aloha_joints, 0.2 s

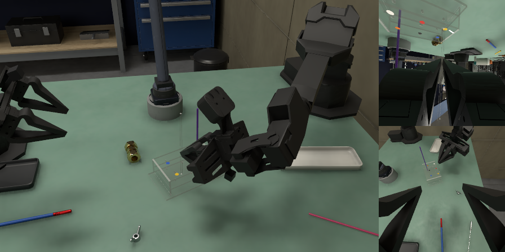R joints 16 -13 119 57 67 86, 329 -230 229, 1 80 -60, 100 -1 1, 66. L joints 43 49 55 61 91 -107, 326 -20 115, -69 -55 -46, 62 -78 0, 3. Camera 831 -137 552, -79 20 -58, 25 97 -1
[0.747, 0.848, 0.966, 1.068, 1.590, -1.860, 0.04, 0.279, -0.232, 2.085, 0.988, 1.168, 1.495, 1.00]

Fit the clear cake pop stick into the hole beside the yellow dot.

[0.753, 0.846, 0.973, 1.072, 1.588, -1.869, 0.00, 0.279, -0.232, 2.085, 0.988, 1.168, 1.495, 1.00]
